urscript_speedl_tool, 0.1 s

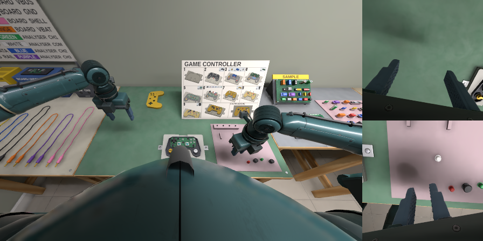R 231 464 207, -1 100 0, 96 1 29, 23. L -259 406 341, 0 100 0, 100 0 -1, 75. Base. Head 0 52. Camera 535, 0 78 62, 100 0 0

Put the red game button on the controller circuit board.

speedl(in_tool([-0.117, 0.169, 0.022, -0.02, 0.00, -0.15]), a=5) # right
rq_move(201) # right
speedl(in_tool([0.000, 0.000, 0.000, 0.00, 0.00, 0.00]), a=5) # left
rq_move(81) # left
set_base([0.000, 0.000, 0.00])
set_head([0.00, 0.00])
